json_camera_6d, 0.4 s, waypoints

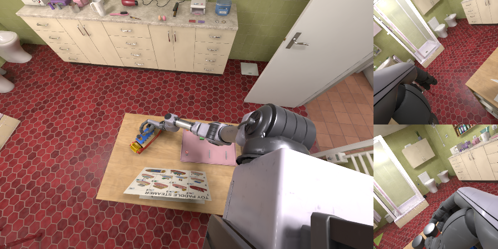R -297 46 899, -76 63 14, -57 -76 31, 17, tips 15 30 124, 22 63 126, 5 62 125, -12 43 55, -28 40 51. L -181 396 128, 0 42 91, 94 32 -15, 96, tips 15 12 123, 26 -105 124, 5 -106 125, -16 -106 122, -40 -102 103. Base. Head -69 65. Camera 980, 0 -42 -91
{"right": {"position": [-0.297, 0.046, 0.899], "rotation": [-0.301, -0.151, -0.941, -0.575, -0.759, 0.306], "gripper": 0.017, "thumb": [0.015, 0.030, 0.124], "index": [0.022, 0.063, 0.126], "middle": [0.005, 0.062, 0.125], "ring": [-0.012, 0.043, 0.055], "little": [-0.028, 0.040, 0.051]}, "left": {"position": [-0.181, 0.396, 0.128], "rotation": [0.355, -0.849, 0.392, 0.935, 0.322, -0.148], "gripper": 0.096, "thumb": [0.015, 0.012, 0.123], "index": [0.026, -0.105, 0.124], "middle": [0.005, -0.106, 0.125], "ring": [-0.016, -0.106, 0.122], "little": [-0.040, -0.102, 0.103]}, "base": [0.000, 0.000, 0.000], "head": [-1.209, 1.140]}

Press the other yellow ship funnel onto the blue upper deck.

{"right": {"position": [-0.296, 0.049, 0.903], "rotation": [-0.301, -0.151, -0.941, -0.575, -0.759, 0.306], "gripper": 0.002, "thumb": [0.018, 0.058, 0.113], "index": [0.021, 0.047, 0.120], "middle": [0.005, 0.049, 0.119], "ring": [-0.012, 0.042, 0.056], "little": [-0.027, 0.040, 0.051]}, "left": {"position": [-0.180, 0.396, 0.128], "rotation": [0.355, -0.849, 0.392, 0.935, 0.322, -0.148], "gripper": 0.096, "thumb": [0.015, 0.012, 0.123], "index": [0.026, -0.105, 0.124], "middle": [0.005, -0.106, 0.125], "ring": [-0.016, -0.106, 0.122], "little": [-0.040, -0.102, 0.103]}, "base": [0.000, 0.000, 0.000], "head": [-1.207, 1.140]}
